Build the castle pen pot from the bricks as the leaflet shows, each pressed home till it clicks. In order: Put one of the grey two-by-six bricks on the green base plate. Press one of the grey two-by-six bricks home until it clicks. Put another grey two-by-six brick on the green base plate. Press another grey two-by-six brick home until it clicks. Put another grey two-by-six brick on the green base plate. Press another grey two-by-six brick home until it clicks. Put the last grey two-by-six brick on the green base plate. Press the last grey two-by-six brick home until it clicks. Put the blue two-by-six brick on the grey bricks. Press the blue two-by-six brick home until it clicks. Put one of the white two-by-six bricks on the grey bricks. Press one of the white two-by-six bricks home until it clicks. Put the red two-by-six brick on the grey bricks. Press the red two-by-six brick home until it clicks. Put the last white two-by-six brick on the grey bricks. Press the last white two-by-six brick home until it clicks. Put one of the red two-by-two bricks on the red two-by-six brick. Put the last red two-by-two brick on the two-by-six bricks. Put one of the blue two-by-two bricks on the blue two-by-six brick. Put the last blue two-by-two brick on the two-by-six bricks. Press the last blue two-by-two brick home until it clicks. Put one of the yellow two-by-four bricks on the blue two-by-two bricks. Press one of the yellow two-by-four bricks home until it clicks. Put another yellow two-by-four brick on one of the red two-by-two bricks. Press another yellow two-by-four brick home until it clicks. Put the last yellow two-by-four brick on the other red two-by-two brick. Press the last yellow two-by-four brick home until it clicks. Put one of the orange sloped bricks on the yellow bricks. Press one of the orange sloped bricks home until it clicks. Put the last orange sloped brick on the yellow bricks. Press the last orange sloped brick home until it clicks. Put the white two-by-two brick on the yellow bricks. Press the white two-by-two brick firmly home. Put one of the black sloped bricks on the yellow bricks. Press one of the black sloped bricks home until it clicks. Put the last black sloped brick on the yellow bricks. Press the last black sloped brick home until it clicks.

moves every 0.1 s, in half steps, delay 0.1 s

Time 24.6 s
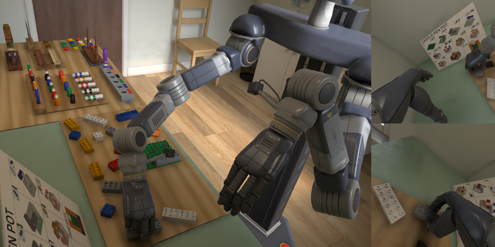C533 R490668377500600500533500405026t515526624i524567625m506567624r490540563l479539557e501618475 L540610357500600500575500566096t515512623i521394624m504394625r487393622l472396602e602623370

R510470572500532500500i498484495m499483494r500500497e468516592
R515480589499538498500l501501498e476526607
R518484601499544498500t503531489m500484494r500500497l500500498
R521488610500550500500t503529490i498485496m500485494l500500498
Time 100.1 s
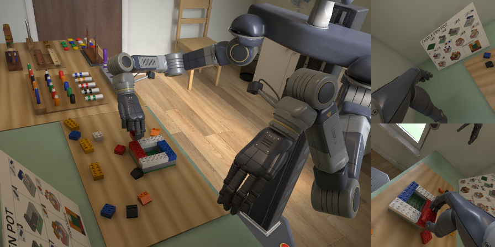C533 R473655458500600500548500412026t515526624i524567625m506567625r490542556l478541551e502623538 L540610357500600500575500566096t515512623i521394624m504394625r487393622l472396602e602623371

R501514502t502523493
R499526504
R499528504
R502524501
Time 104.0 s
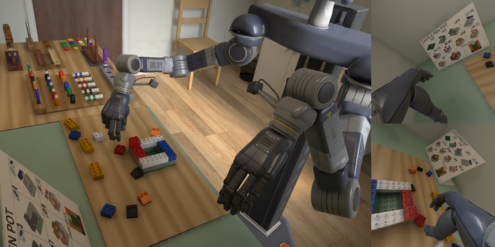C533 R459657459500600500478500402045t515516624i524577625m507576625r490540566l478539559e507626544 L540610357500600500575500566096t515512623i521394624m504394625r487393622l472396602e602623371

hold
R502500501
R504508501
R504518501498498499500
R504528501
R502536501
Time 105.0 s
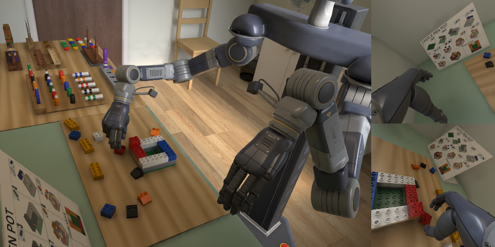C533 R460669459501600499479500402045t515516624i524577625m507576625r490540566l478539559e512633543 L540610357500600500575500566096t515512623i521394624m504394625r487393622l472396602e602623371

R502524501t500505500i499495500m500496500
R502514499t500508500i500492500m500492500
R502506499t500502500i500499500m499500500
Rt501513498i499494499m499495499r500500499l501500499
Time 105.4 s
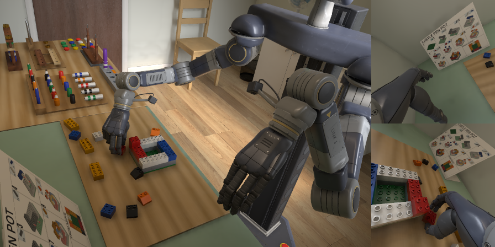C533 R460674459501600499479500402033t515522624i524570625m507570625r490540566l478539559e512634543 L540610357500600500575500566096t515512623i521394624m504394625r487393622l472396602e602623370

Rt500503500i500495500m500496500r500500501l501500500
R502490501t499498501i500499501m500497501r500500501
R502458501t500506499i500497500m500498500r500501500
R502426499t502522493i499492497m500494497r500500497l500500498
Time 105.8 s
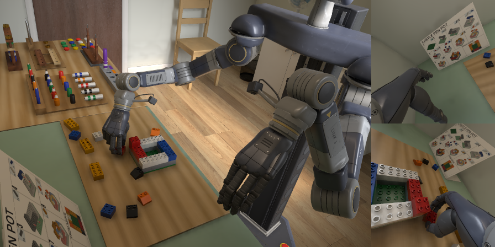C533 R460672459501600500479500402030t515523625i524568626m506569625r490540566l479539559e512633543 L540610357500600500575500566096t515512623i521394624m504394625r487393622l472396602e602623370

R510412493500492500500t504534487i498485494m500488494
R522416481500482500500i498484494m499486494r500500497l500500497e463456494
R547440460500462500500t503531488i498482495m499484494r500500497e463464479
R570468441500444500500i498482495r500500497l501501498e464476460
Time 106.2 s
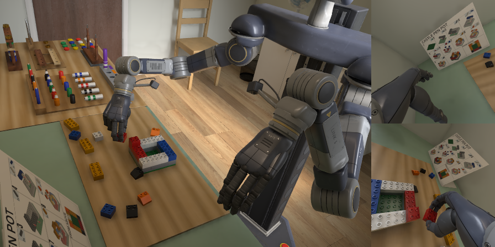C533 R463654456500600500489500401026t516528623i523568625m506569624r490540563l479540556e505625541 L540610357500600500575500566096t515512623i521394624m504394625r487393622l472396602e602623370

R582488431500434500500r500500497l501501498e464486446
R582498431500432500500m500486495r500500497l500501498e466490437
R567510444500444500500t503530488i498484495l500500498e475496443
R545518462500462500500t503529489m499487495r500501497l500500498e488502458
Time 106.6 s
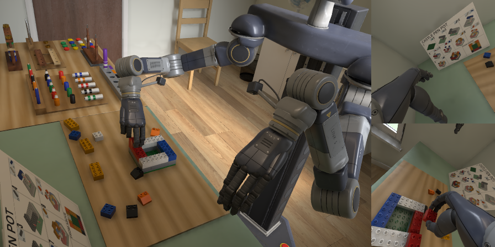C533 R480652441500600500537500407026t515527624i523568625m506568624r490540559l479541554e498622530 L540610357500600500575500566096t515512623i521394624m504394625r487393622l472396602e602623370

R524514483499482498500t503528490i499485496l500501498e496504478
Rt503527491
Rt503526491i499486496m500488496r499501499l500501499
hold
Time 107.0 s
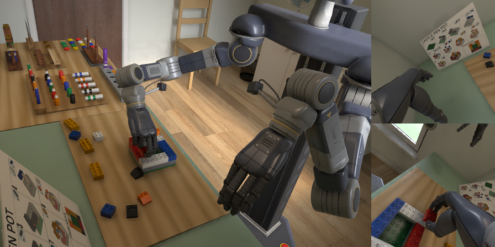C533 R484655438501600500549500413026t515527624i524568625m506568624r490541557l478542552e497623527 L540610357500600500575500566096t515512623i521394624m504394625r487393622l472396602e602623371

Rt503525491r499502499
hold
R502508501t503524492i498487496m499489496
R503522503498502501500
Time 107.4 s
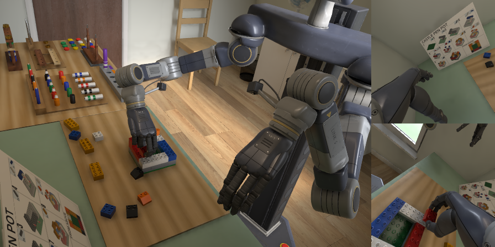C533 R484655438501600500548499412026t515527624i524568625m506568625r490543556l478542551e498623527 L540610357500600500575500566096t515512623i521394624m504394625r487393622l472396602e602623371

R501530504
R501528504
R502520501
R504510499t503525491m500488495
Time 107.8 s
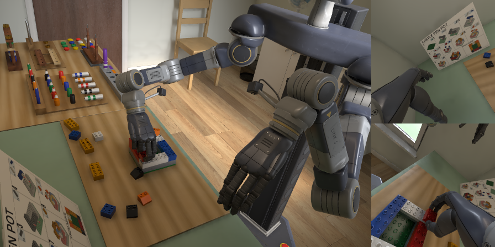C533 R484661438501600499548499412026t516527624i523568625m506568625r490543556l478542551e500627528 L540610357500600500575500566096t515512623i521394624m504394625r487393622l472396602e602623371

hold
R501500498t503527490i498486496
R499500498
R498500501
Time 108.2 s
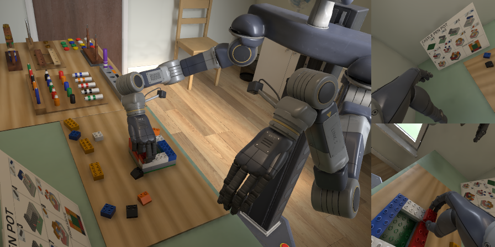C533 R484662438501600499548499412026t516527624i523568625m506568624r490543556l478542551e500627527 L540610357500600500575500566096t515512623i521394624m504394625r487393622l472396602e602623371

R499500502t503528490i499485496m500487495
R503502503
R503506503t504531488i498483495m499485494
R502512501t504532487
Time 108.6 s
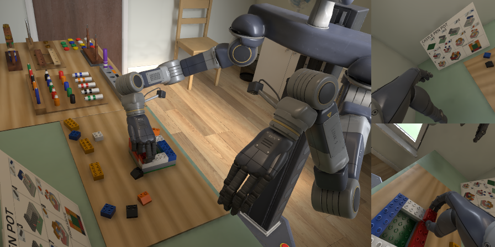C533 R484662438501600499548499412026t516527624i524568625m507568624r490543556l478542551e500627528 L540610357500600500575500566096t515512623i521394624m504394625r487393622l472396602e602623371

R502516499
R502520499
R502518499
hold
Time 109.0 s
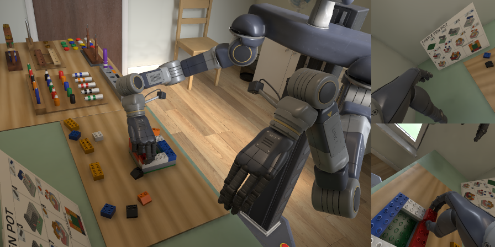C533 R484663438500600498548498412025t516527624i523568625m506568624r490543556l478542551e501628527 L541609357500600500575500566096t515512623i521394624m504394625r487393622l472396602e602623371

hold
R502514501t501517495i499491498m500492498
R502510501t500501500i500500501m500499500
R502506501t500499500i500502500m500501500
R502500501t500498500i500503500m500503500
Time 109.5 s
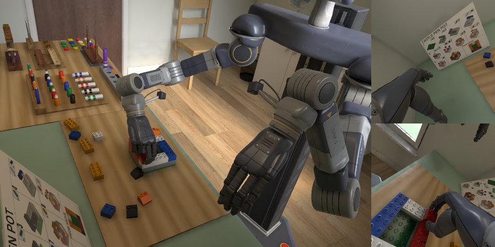C533 R484663438501600499548499412029t515525624i523569626m506569624r490543556l478542551e500628527 L540610357500600500575500566096t515512623i521394624m504394625r487393622l472396602e602623371

R502496501t500497500i500503500m500504500
R502490499t500492500i500507500m500508500r500499502l500499501
R500468492500504500500i500505500m500506501r501497503l500500503e486480496
R494450479500510500500m500503501r500498506l500499504e478470488
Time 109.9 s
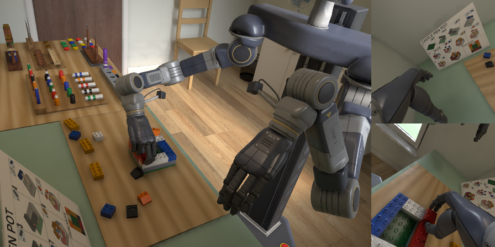C533 R484660437501600499546499411042t515519624i523576626m506576625r490541558l478541552e499626527 L540610357500600500575500566096t515512623i521394624m504394625r487393622l472396602e602623370

R479460448500524500500r500499504e476472465
R466482418500538500500l501497504e476478444
R461500405501546502500t500500501r500500502l501498503e479482433
R458510402501548502500r500500502l501499503e484484428
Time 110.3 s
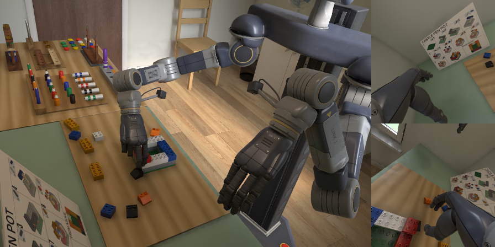C533 R477656421501600500523500403044t515517624i523576626m506577625r490540562l478539557e494621517 L540610357500600500575500566096t515512623i521394624m504394625r487393622l472396602e602623370

R458516402501546502500r500500502e488482422
R460522403501546502500r500500502l500500502
R462528409501544502500r500500502l500500501
R464534419501540502500r500500502
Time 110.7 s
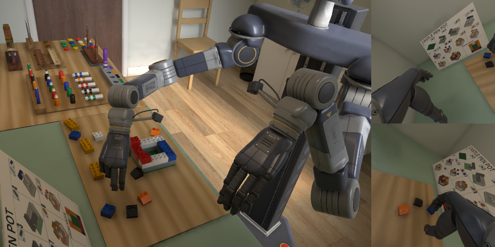C533 R468660400501600501489501401044t515517625i523576626m506577625r490540565l478539560e493617499 L540610357500600500575500566096t515512623i521394624m504394625r487393622l472396602e602623370

R475536441499530502500
R485532463499520502500
R491520484
hold
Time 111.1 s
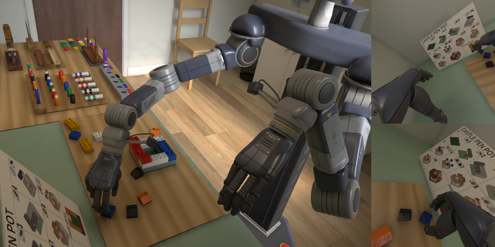C533 R464666390501600501473501404044t515517625i523576626m506577625r490540566l478539560e495617489 L540610357500600500575500566096t515512623i521394624m504394625r487393622l472396602e602623370

hold
hold
hold
R500508500500502500500
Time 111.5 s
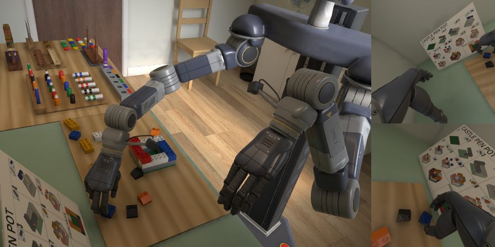C533 R463667390500600500473500404044t515517625i523576626m506577625r490540566l478539560e495617489 L540610357500600500575500566096t515512623i521394624m504394625r487393622l472396602e602623370

R500518500498504501500
R501526502
R501528502t500505500i500495500m500496500e505506495
R502520501t500506500m500495500
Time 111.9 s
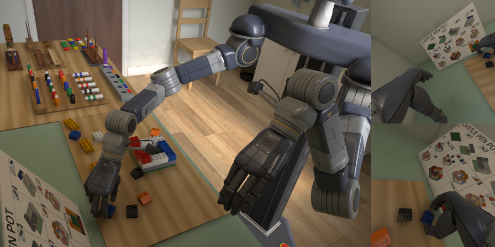C533 R463672390500600500471500404042t515518625i523575626m506576625r490540566l478539560e496619489 L540610357500600500575500566096t515512623i521394624m504394625r487393622l472396602e602623370

R502510501t500509500i500491500m500492500
R501506502t500505500i500494500m500495500
Rt500505500i500494500m500495500
Rt500502500i500498500m501500500
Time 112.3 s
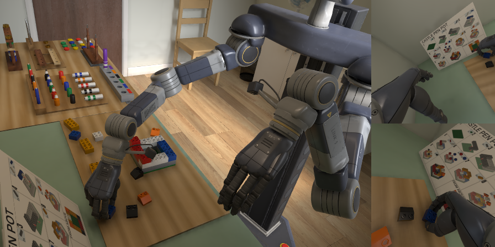C533 R463674390500600500471500404029t515524625i524568626m506568626r490540566l478539560e496619489 L541610357500600500575500566096t515512623i521394624m504394625r487393622l472396602e602623371

R503494503500502500500t501514496i499493498m500494498r500500499l500500499
R510464512500504500500t502526492i499487496m500489496r500500497l501500497
R517432524500508500500t503529490i498485495m499487495
R535428548500518500500t502526491i498486496r500500497l501501497
R554438572500528500500i498486496r500500497l501501497e484494575
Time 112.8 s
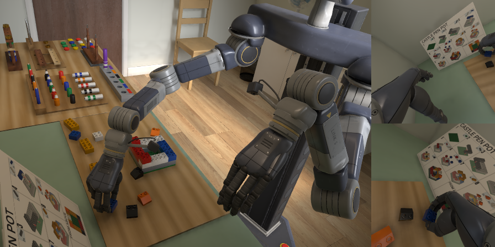C533 R466664394500600500466500406026t515527624i523567626m506568625r490540563l479539557e494618497 L540610357500600500575500566096t515512623i521394624m504394625r487393622l472396602e602623371

R564452586500532500500t502525492m500488496e492502581
R568462593500536500500t502524492r500500497l500500498e503510576
R571472596501538498500t502523492i499487496m500489496l500500498e511518568
R571480596501536498500t502522493r500501497l500500498e515520560
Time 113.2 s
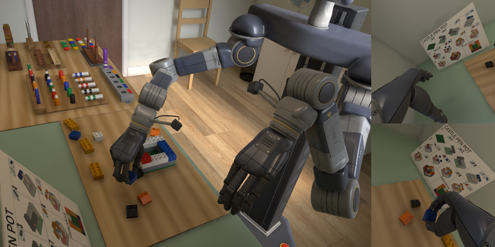C533 R479655413499600499443499418026t515527624i523567626m506568625r490540560l479540554e494620515 L540609357500600500575500566096t515512623i521394624m504394625r487393622l472396602e602623371

R573486596502536499500t502521494i499488497m499490497l500501498e517522553
R573490598502538499500r500501498e521524546
R571498596501538498500t502521494r500501499e524526541
R567504591501534498500t502520494i499489497l500501499
